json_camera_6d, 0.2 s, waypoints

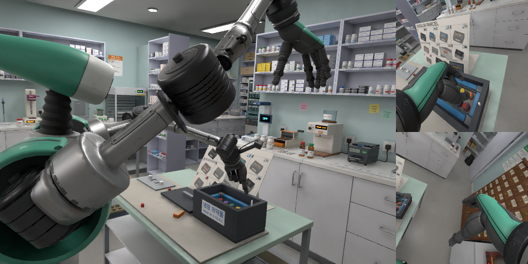R 239 -123 658, -5 99 15, 92 -1 38, 96, tips 15 -12 123, 21 106 124, 4 106 125, -13 107 122, -28 104 102. L 178 208 1005, 29 95 12, -13 17 -98, 20, tips 15 -23 125, 15 -73 127, 6 -43 81, -10 -41 65, -22 -39 58. Base. Camera 523, 4 -99 -15
{"right": {"position": [0.239, -0.123, 0.658], "rotation": [-0.379, -0.153, 0.913, 0.924, -0.014, 0.381], "gripper": 0.096, "thumb": [0.015, -0.012, 0.123], "index": [0.021, 0.106, 0.124], "middle": [0.004, 0.106, 0.125], "ring": [-0.013, 0.107, 0.122], "little": [-0.028, 0.104, 0.102]}, "left": {"position": [0.178, 0.208, 1.005], "rotation": [0.949, -0.267, -0.168, -0.127, 0.167, -0.978], "gripper": 0.020, "thumb": [0.015, -0.023, 0.125], "index": [0.015, -0.073, 0.127], "middle": [0.006, -0.043, 0.081], "ring": [-0.010, -0.041, 0.065], "little": [-0.022, -0.039, 0.058]}, "base": [0.000, 0.000, 0.000]}

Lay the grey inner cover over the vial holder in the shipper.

{"right": {"position": [0.239, -0.123, 0.658], "rotation": [-0.379, -0.154, 0.913, 0.924, -0.014, 0.381], "gripper": 0.096, "thumb": [0.015, -0.012, 0.123], "index": [0.021, 0.106, 0.124], "middle": [0.004, 0.106, 0.125], "ring": [-0.013, 0.107, 0.122], "little": [-0.028, 0.104, 0.102]}, "left": {"position": [0.178, 0.208, 1.005], "rotation": [0.949, -0.267, -0.169, -0.127, 0.167, -0.978], "gripper": 0.083, "thumb": [0.015, 0.011, 0.123], "index": [0.021, -0.105, 0.125], "middle": [0.005, -0.091, 0.127], "ring": [-0.010, -0.040, 0.066], "little": [-0.021, -0.039, 0.059]}, "base": [0.000, 0.000, 0.000]}
